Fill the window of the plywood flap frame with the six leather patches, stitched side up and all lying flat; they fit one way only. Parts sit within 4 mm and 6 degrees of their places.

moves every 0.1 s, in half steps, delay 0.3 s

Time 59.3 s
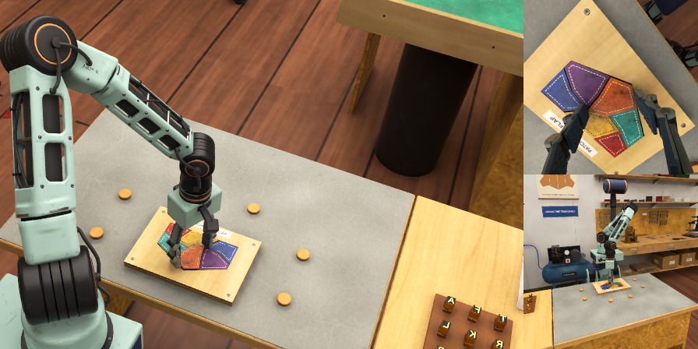C545 R493796476500600499426499433074e431664467

hold
hold
R501486503
R504468506501500498500
R509448513504500495500
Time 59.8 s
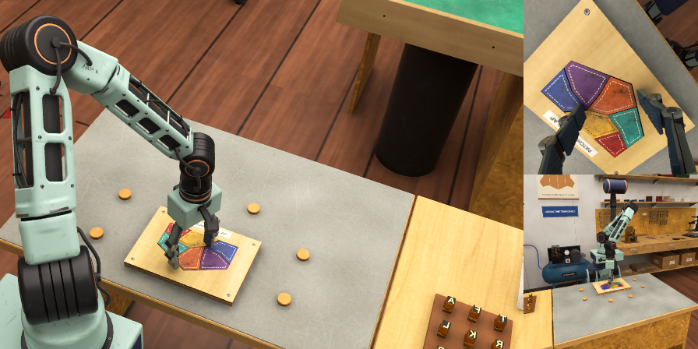C545 R493796476500600499426499433084e431664467

R517432526509500495510
R523426535511500494500e484472464
R527426541512500493521
R521436536510500494500
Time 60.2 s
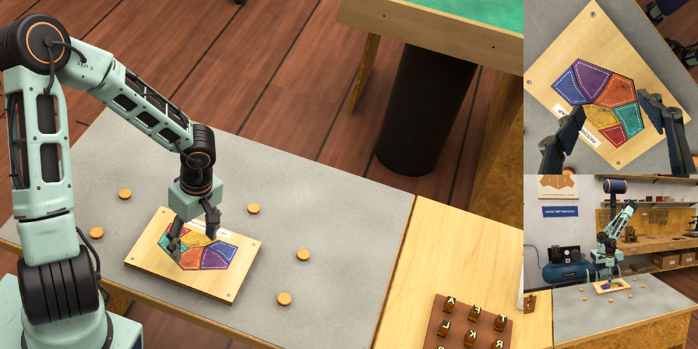C545 R494789478502600500426501433084e429661463

R519450526507502494507
R510466516506500496500
R503480508
R501490503
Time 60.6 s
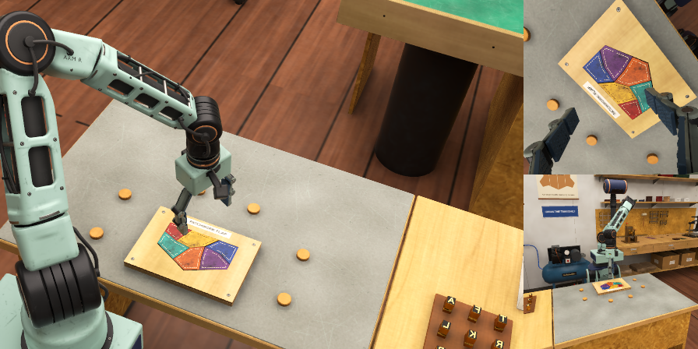C545 R499774486506599509426511433105e426655455

hold
hold
hold
hold
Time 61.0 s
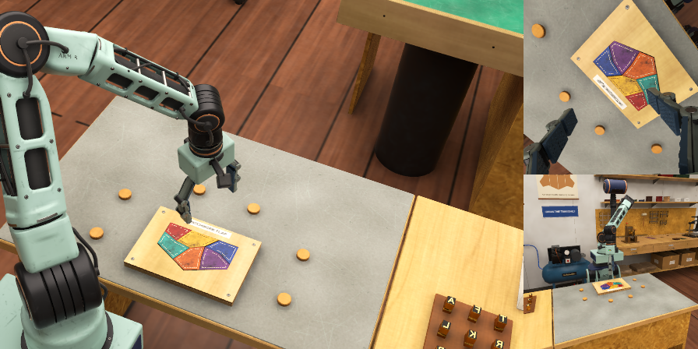C545 R501768488508599512426514434109e425653452

hold
hold
hold
hold
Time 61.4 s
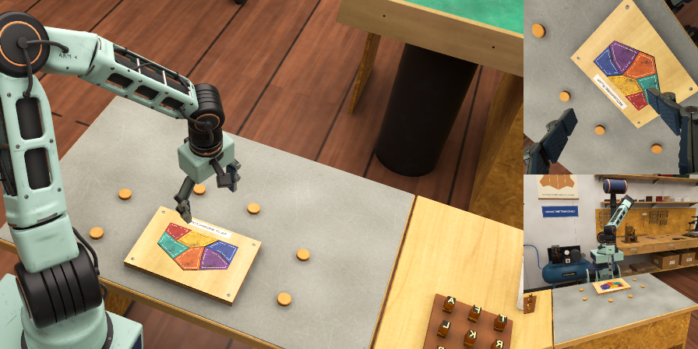C545 R501768488508599511426514434109e425653452

hold
hold
hold
hold
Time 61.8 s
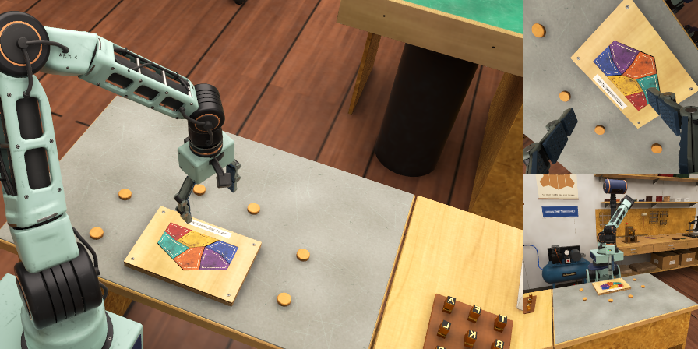C545 R501768488508599511426514434109e425653452

done
